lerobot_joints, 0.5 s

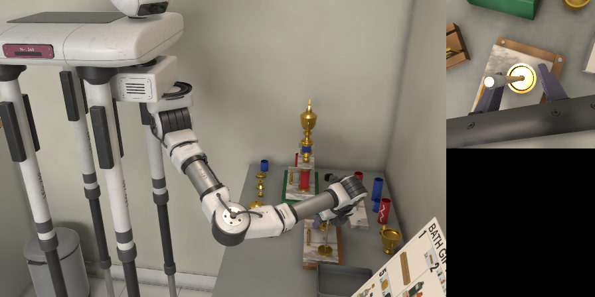R joints 54 61 -85 93 -87 91 -82, 705 55 42, -26 45 -85, 86 51 0, 52. Torso joints 666. Base. Camera 625 -1096 856, -19 88 -44, 98 20 -3
{"j1.pos": 53.7, "j2.pos": 61.3, "j3.pos": -85.4, "j4.pos": 92.6, "j5.pos": -87.1, "j6.pos": 91.3, "j7.pos": -82.3, "grip.pos": 47, "t1.pos": 665.9, "forward.pos": 0.0, "left.pos": 0.0, "turn_left.pos": 0.0}

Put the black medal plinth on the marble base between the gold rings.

{"j1.pos": 53.6, "j2.pos": 62.7, "j3.pos": -84.2, "j4.pos": 93.8, "j5.pos": -85.7, "j6.pos": 92.3, "j7.pos": -80.8, "grip.pos": 47, "t1.pos": 665.9, "forward.pos": -0.2, "left.pos": 0.0, "turn_left.pos": 0.0}
